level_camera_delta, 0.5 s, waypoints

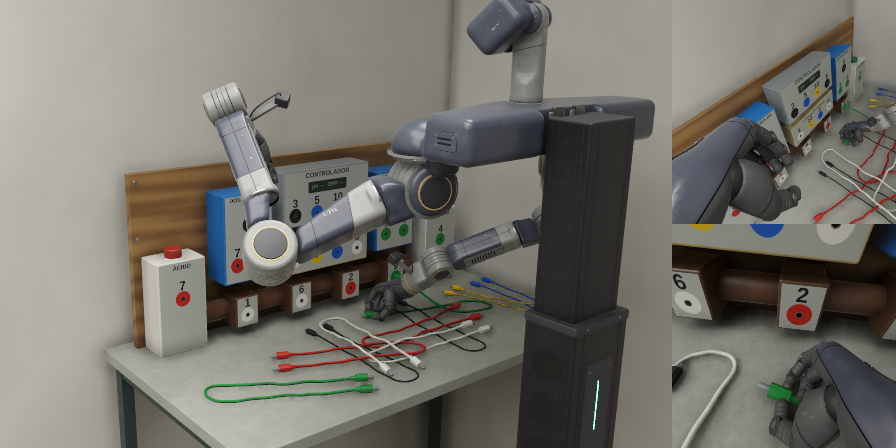R 99 773 1936, -46 86 -22, -43 0 90, 1, tips 18 35 106, 18 59 107, 6 43 68, -10 40 61, -21 40 56. L -127 347 1623, 37 92 16, 15 11 -98, 23, tips 15 -27 125, 21 -66 125, 4 -66 125, -12 -67 122, -28 -69 109. Base. Camera 769, 0 26 97, 100 -1 0

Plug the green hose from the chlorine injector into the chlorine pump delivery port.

R500488500500500500499t504527480i506474480m500501495r500501497l500500497 L501501500500500500500t500500500i500500500m500500500r500500500l500500500 B500500501
